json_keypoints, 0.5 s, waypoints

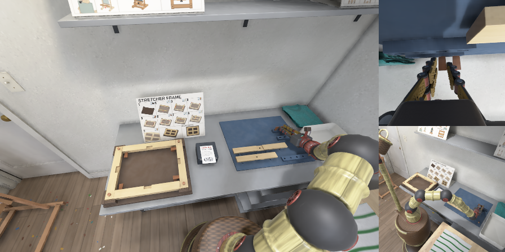R 699 -461 857, 92 11 -38, -12 99 1, 23. Base. Camera 56 185 1616, 66 0 -75, -1 -100 0
{"arm": {"points": [588.4, -474.4, 903.0, 701.0, -482.4, 856.9, 696.0, -439.8, 857.2]}, "base": [0.0, 0.0, 0.000]}

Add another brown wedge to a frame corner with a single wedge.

{"arm": {"points": [588.5, -474.3, 903.1, 699.8, -471.0, 857.2, 697.5, -451.1, 857.3]}, "base": [0.0, -0.1, 0.000]}
